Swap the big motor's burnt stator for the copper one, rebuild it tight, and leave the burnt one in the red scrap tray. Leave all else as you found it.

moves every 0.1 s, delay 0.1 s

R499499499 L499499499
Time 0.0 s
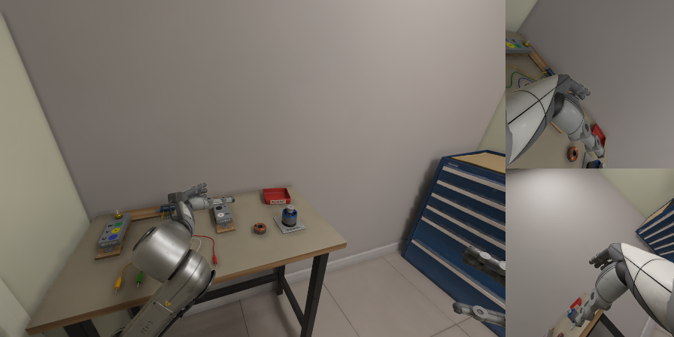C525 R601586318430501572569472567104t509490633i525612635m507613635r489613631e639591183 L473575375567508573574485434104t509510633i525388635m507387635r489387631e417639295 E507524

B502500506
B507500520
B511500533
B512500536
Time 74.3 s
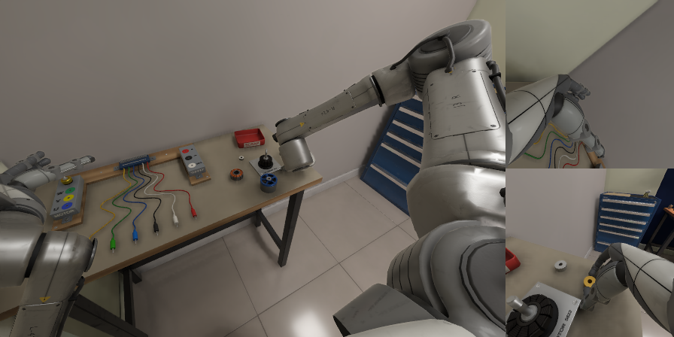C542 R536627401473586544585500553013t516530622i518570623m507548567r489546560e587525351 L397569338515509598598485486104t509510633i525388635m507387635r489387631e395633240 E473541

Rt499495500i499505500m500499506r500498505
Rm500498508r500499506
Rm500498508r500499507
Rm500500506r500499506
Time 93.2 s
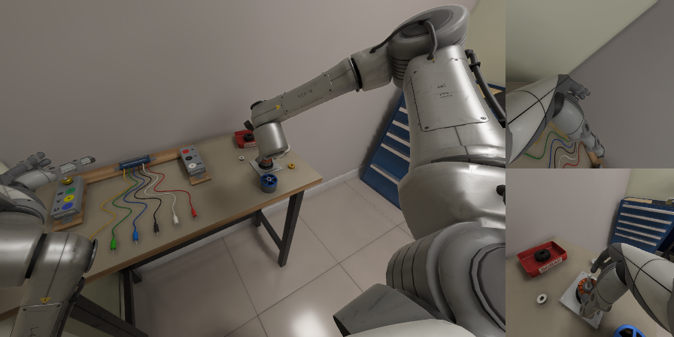C542 R512614401467586538575500566029t515520623i517582624m506547580r489543571e576521354 L397569337515509598598485486104t509510633i525388635m507387635r489387631e396633239 E473541

R527486492500505500500t500502500i500497500
R535502490500506500500t500501502i501498500
R540515489500508499500t500507502i502488497m500500498r500501499e520504493
R536518490500507499500t500499499i500498500m500500499r500500501
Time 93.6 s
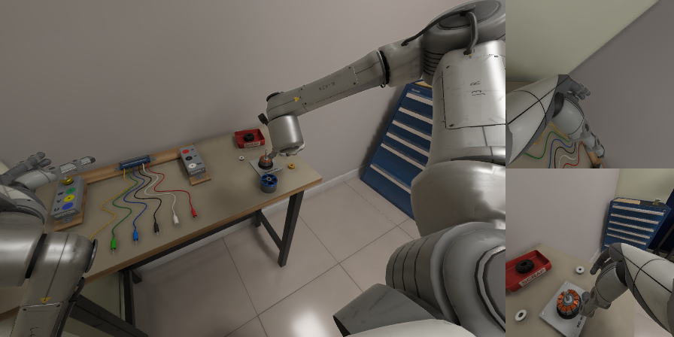C542 R525611398470586540580500559024t515522623i517577624m506547581r489543571e586518349 L397569338515509598598485486104t509510633i525388635m507387635r489387631e396633239 E473541

R528514492500505500500t500500498r500500501
R519510494500504500500t500500498m500500501
R512506495t501503499
R507503497500502499500t500502500
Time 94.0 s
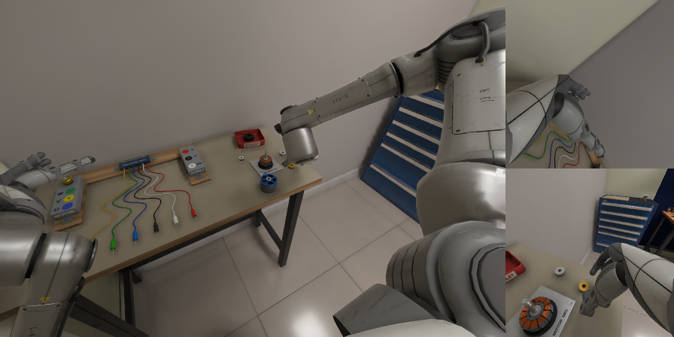C542 R536617396473586543585500553022t515523622i517576624m506547580r489543572e592520346 L397569338515509598598485486104t509510633i525388635m507387635r489387631e395633240 E473541

R504501498t500501500
R502500498
hold
hold
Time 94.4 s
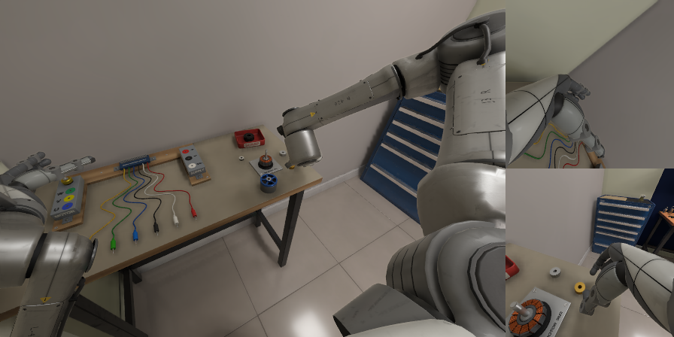C542 R538618395474587543585500552021t515525622i517576624m506547580r489543572e593521346 L397569338515509598598485486104t509510633i525388635m507387635r489387631e396633239 E473541

R499499499
hold
hold
R497503503
R495508507
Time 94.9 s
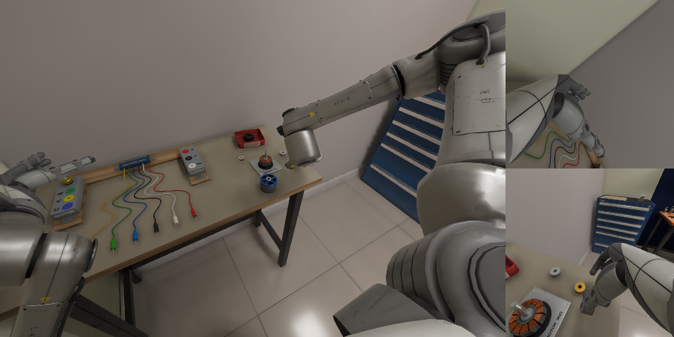C542 R538618395474587543585500552021t515525622i517576624m506547580r489543572e593521346 L397569338515509598598485486104t509510633i525388635m507387635r489387631e396633239 E473541

R494513509
R494516508
R496514505
R498510502t500501500i500498500
